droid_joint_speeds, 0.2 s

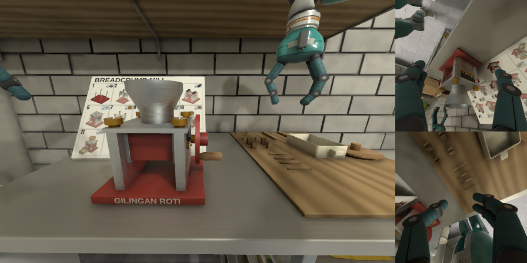R joints 94 87 -70 96 -72 98 -11, 439 -371 186, -4 3 -100, -73 -69 1, 47, tips 0 -34 146, 12 30 147, -12 30 147. L joints 99 77 -71 112 -65 70 71, 438 149 197, 11 -41 -91, 97 26 0, 126, tips 0 75 146, 12 -74 146, -12 -74 147. Torso joints 480. Base. Head -20 14. Camera 196 -32 185, 91 -33 -24, -34 -94 0

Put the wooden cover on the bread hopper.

[-0.33, 0.37, -0.02, -0.24, -0.09, -0.12, -0.74, 0.67, 0.000, 0.004, 0.000, 0.000, -0.009, 0.000, 0.000, -0.015, 0.000, 0.00, 0.00, 0.00, -0.01, 0.00, 0.00, -0.01, 0.00, 0.000, 0.000, 0.000, 0.000, 0.000, 0.000, 0.000, 0.000, 0.000, 0.000, 0.000, 0.000, 0.00, 0.00, 0.00]
